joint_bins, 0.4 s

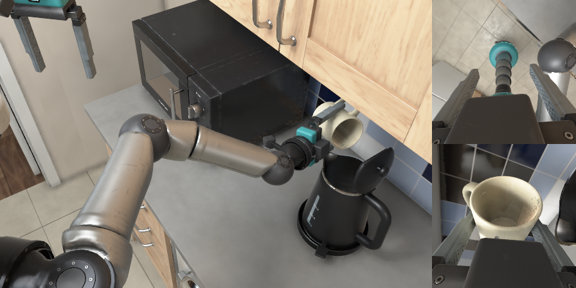R joints 92 -8 115 88 10 -47 -39, 576 -527 1196, 83 -55 -13, -23 -11 -97, 77. L joints 149 1 -112 59 149 -107 55, 338 -36 1453, 0 0 -100, 0 -100 0, 80. Torso joints 395. Camera -172 -398 1861, 68 14 -72, 20 -98 -1

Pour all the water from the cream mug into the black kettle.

135 118 117 115 80 173 120 216 128 129 128 131 128 130 129 255 130
